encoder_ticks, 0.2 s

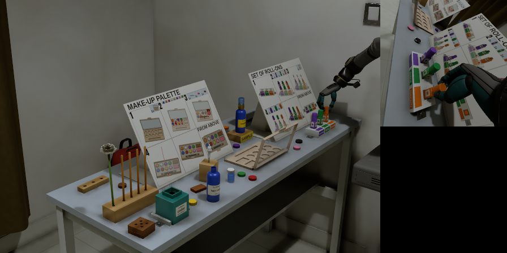R joints 39 28 0 95 43 60 -106, 462 -193 89, 0 0 -100, 73 69 0, 13, tips 12 25 105, 18 51 106, 3 51 105. Torso joints 438. Base. Camera -396 1726 739, 61 -71 -34, -76 -65 0
2494,2363,2045,3126,2543,2735,841,13,12,25,105,18,51,106,3,51,105,438,0,0,2048

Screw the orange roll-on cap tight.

2429,2229,2011,3323,2620,2436,1108,0,16,45,98,17,37,100,3,45,103,438,0,0,2048
